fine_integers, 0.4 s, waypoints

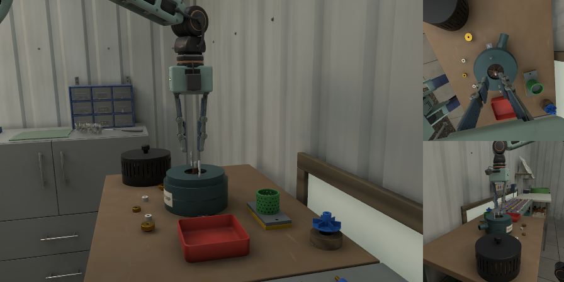R 552 184 161, -1 0 -100, 100 -1 -1, 28. Camera 409 -653 326, 22 96 -19, 97 -23 -2
55219,18432,16107,-22299,-22050,114,2833

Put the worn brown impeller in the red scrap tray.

55980,18424,11183,-22330,-22092,20,2834
